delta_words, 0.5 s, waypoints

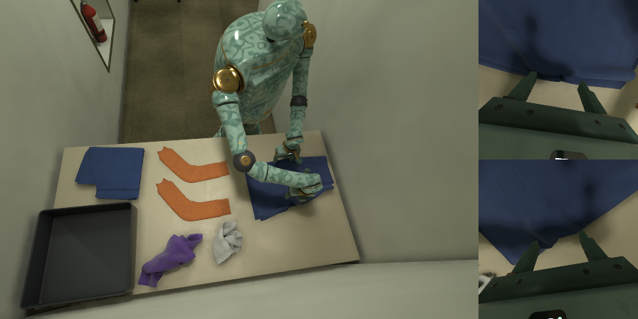R 382 1097 321, 0 100 1, 100 0 -1, 75. L 338 1102 519, 1 100 -6, -98 0 -19, 80. Base. Camera 1186, 9 90 42, 100 -10 0

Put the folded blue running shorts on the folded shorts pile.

R up 4 away 6 ccw 11 open 5 L right 6 up 6 near 9 tipaway 3 B500500500
